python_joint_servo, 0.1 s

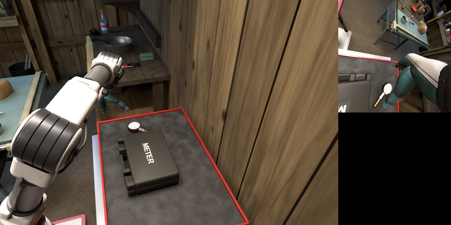R joints -59 -30 -84 102 -15 64 -85, 608 -443 1161, 4 -42 -91, 58 75 -32, 96, tips 16 -12 123, 21 104 125, 4 106 125, -13 107 121. Camera -187 -434 1731, 76 -23 -61, -29 -96 0
arm.servo_j([-1.032, -0.527, -1.470, 1.789, -0.265, 1.113, -1.478])
arm.gripper.move(0.096)
arm.move_thumb(0.016, -0.012, 0.123)
arm.move_index(0.021, 0.104, 0.125)
arm.move_middle(0.004, 0.106, 0.125)
arm.move_ring(-0.013, 0.107, 0.121)

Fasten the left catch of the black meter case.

finish()
